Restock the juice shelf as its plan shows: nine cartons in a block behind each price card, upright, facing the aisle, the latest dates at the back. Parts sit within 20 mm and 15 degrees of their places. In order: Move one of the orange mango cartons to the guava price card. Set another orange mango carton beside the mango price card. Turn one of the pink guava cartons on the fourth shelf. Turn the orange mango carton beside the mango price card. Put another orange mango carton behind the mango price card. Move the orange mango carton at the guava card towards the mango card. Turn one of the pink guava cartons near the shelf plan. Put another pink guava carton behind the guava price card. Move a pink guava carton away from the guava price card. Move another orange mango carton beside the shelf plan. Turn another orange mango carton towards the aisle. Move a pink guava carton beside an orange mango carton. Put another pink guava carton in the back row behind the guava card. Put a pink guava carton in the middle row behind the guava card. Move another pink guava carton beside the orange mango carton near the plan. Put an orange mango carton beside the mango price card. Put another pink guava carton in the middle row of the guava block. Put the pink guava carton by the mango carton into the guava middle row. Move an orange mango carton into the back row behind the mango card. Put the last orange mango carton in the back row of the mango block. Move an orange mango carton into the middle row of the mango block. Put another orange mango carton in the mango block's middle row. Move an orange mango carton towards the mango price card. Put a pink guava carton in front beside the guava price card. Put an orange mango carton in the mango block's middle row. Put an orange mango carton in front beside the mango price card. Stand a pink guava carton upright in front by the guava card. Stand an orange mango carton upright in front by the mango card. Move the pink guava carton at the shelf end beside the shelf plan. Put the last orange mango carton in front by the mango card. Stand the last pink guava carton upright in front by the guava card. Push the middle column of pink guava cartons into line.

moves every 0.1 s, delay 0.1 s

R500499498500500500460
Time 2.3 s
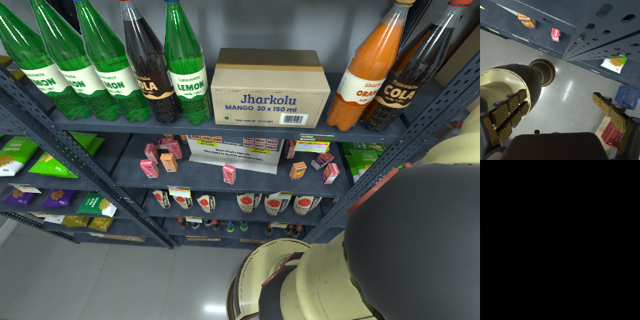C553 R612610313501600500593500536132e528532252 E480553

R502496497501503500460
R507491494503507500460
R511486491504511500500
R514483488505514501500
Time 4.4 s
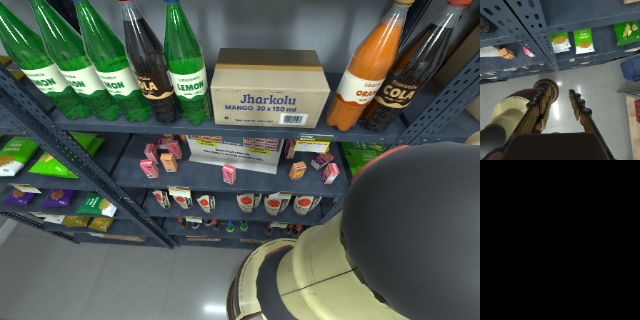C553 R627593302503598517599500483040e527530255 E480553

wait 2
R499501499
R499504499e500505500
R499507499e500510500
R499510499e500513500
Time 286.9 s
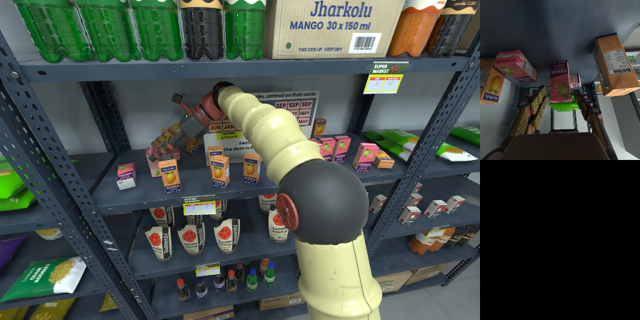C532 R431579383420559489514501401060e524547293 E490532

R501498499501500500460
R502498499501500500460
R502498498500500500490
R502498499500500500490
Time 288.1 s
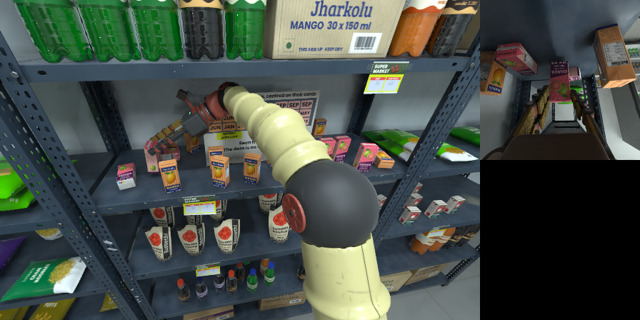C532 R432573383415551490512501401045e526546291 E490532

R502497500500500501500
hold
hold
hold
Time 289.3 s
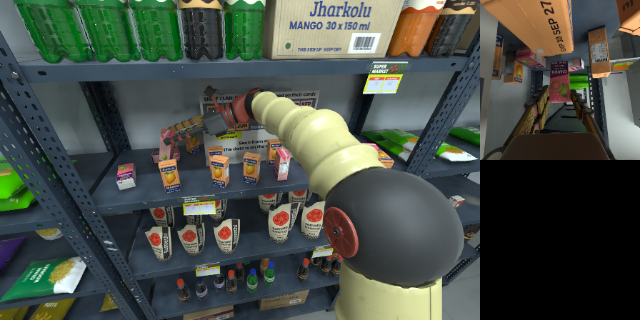C532 R448565385407536506494502400045e534541279 E490532

R544480503500514512500
R546480502500514511500
R549482501500515510500
R551483500499515510500
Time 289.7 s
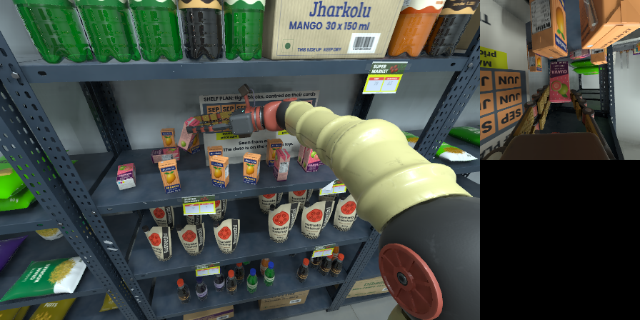C532 R467558387406520527472499404045e540538265 E490532

R552487498499514508500
R553492498498514505500
R554496497497513503500
R554498495496512500500
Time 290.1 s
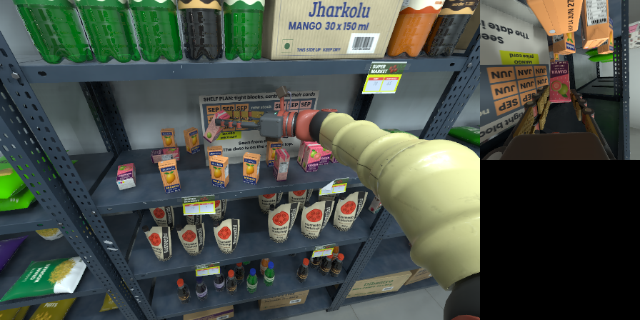C532 R490554386412511547452493412045e542536251 E490532

R554499495495512498500
R553497495495512497500
R553495495495512496500
R554494496494511495500
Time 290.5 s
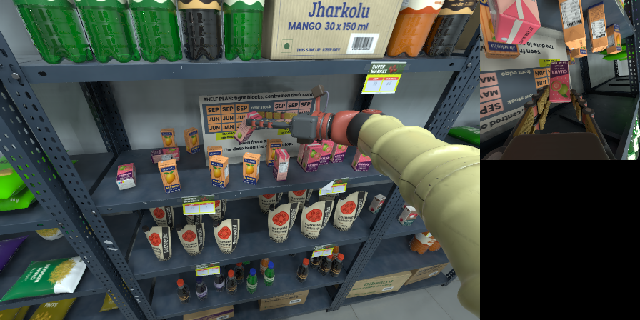C532 R513553385422517561437489423045e540536242 E490532

R554493497494511494500
R554493498494512494500
R554493498494512494500
R554494498493512494500
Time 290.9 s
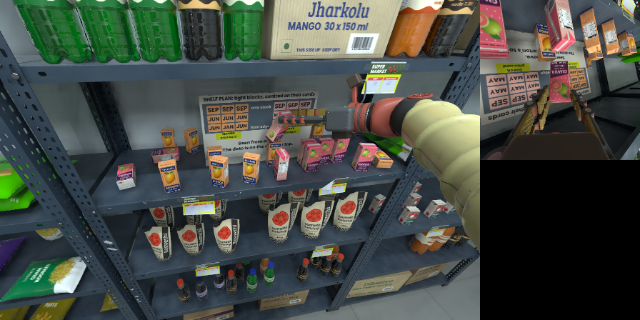C532 R537551383436528571424488436045e538536239 E490532

R555495498493513494500
R554496498493513494500
R553496498493512493500
R550498499493512493500
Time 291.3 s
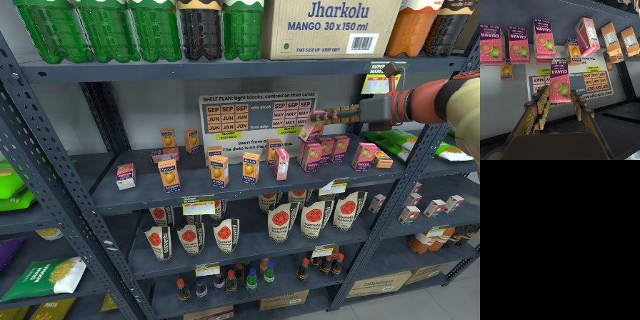C532 R560550383452541578413489452045e537535241 E490532

R541502500494512494500
R531507500495511494500
R520514500495509495500
R513522501496509495500
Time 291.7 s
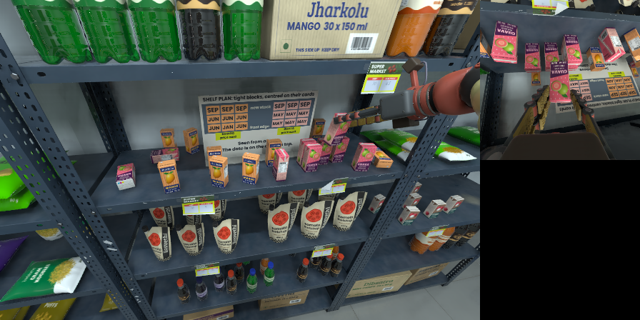C532 R577552383469552580405494468045e538535243 E490532

R506531502496509495500
R500536503496509496500
R496533503497508497500
R495526502498505498500
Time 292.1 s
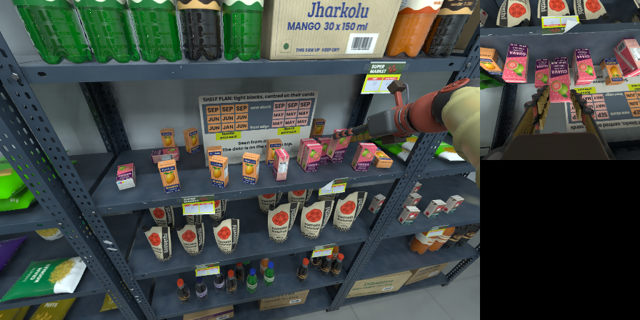C532 R579567385483558580402498481045e537536240 E490532

R497512500
R499502499500501499500
hold
R500498498500500500500
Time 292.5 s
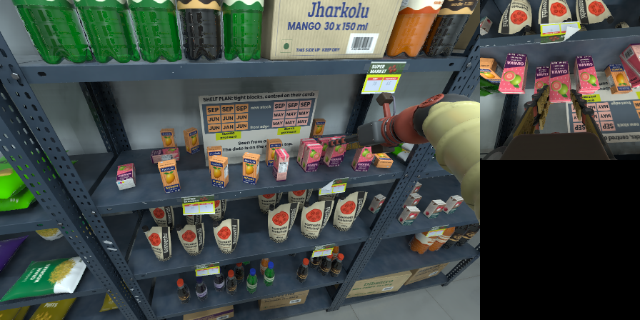C532 R578572385487559580401500485045e536536238 E490532

hold
hold
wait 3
R499499499
R498499499
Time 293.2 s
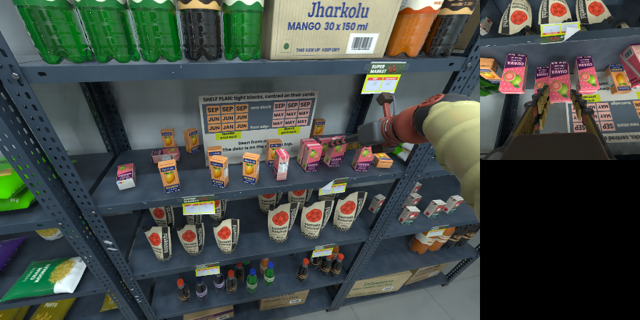C532 R578572385487559580401499484045e536536238 E490532

hold
hold
hold
R497506501500501500500
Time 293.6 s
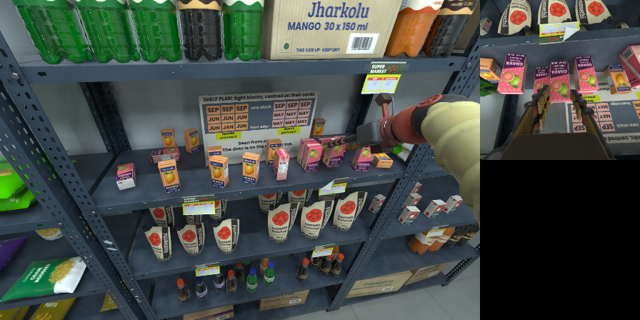C532 R577572385487559580401499484045e536536238 E490532

R494514504500502499500
R493515506
R494510505501501499510
R497504502501500500505
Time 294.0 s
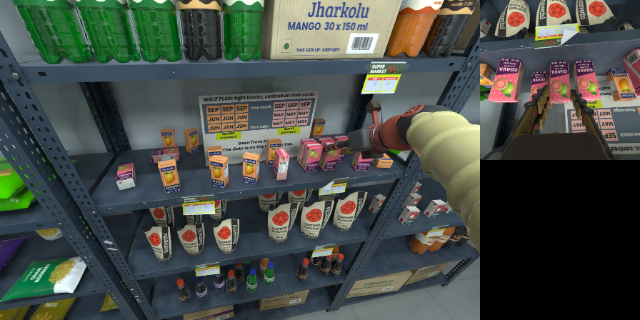C532 R575578388489559580401501486045e537536238 E490532

hold
hold
hold
hold
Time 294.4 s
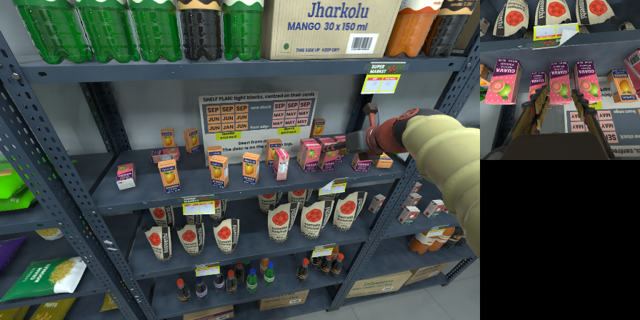C532 R575579388489559580401501486055e537536238 E490532

hold
hold
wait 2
R500496495
R500492490
